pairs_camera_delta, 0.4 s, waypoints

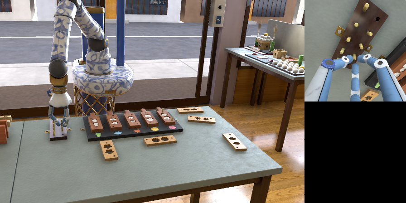R -401 95 1337, -5 92 39, 95 -8 30, 13, tips 0 -15 147, 13 7 147, -13 7 147. Base. Camera 664, 5 -93 -37

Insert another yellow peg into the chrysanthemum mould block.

position x=-3 y=+15 z=+5 rotation rx=-0.4 ry=-0.1 rz=+0.2 thumb thumb_x=+0 thumb_y=+0 thumb_z=+0 index index_x=+0 index_y=+0 index_z=+0 middle middle_x=-1 middle_y=+0 middle_z=+0
